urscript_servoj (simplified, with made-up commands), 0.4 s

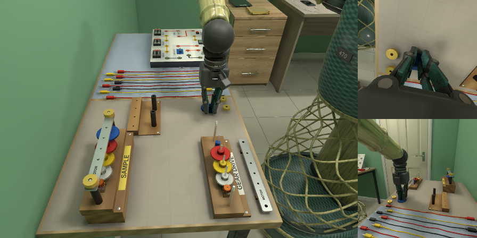R joints 109 31 63 119 -83 -68 1, 602 -20 25, 0 1 -100, 99 -13 0, 14. Torso joints 551. Camera 817 577 499, -14 -75 -65, -98 18 1
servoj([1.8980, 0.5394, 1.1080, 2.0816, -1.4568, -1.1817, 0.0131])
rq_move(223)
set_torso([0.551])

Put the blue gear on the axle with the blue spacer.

servoj([1.9212, 0.5149, 1.1421, 2.0647, -1.4095, -1.2088, 0.0131])
rq_move(255)
